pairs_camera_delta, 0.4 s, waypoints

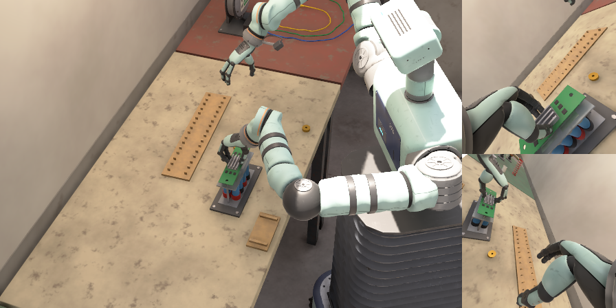R 26 -229 1940, 4 70 71, -91 32 -26, 67, tips 12 -1 104, 18 79 105, 3 79 105. L 11 15 1802, 3 70 71, 93 24 -28, 22, tips 12 -22 104, 17 -56 105, 3 -56 106. Base. Camera 1422, -5 -70 -71

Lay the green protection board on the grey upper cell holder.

R: position x=+0 y=+0 z=+0 grip=+1 thumb thumb_x=+0 thumb_y=+1 thumb_z=+0 middle middle_x=+0 middle_y=+0 middle_z=+0 | L: position x=+1 y=+4 z=+4 rotation rx=-0.4 ry=+0.0 rz=+0.5 grip=-15 thumb thumb_x=+2 thumb_y=-26 thumb_z=-9 index index_x=+0 index_y=+17 index_z=-6 middle middle_x=+1 middle_y=+10 middle_z=-3 | base forward=+0 left=+0 turn_left=+0.0
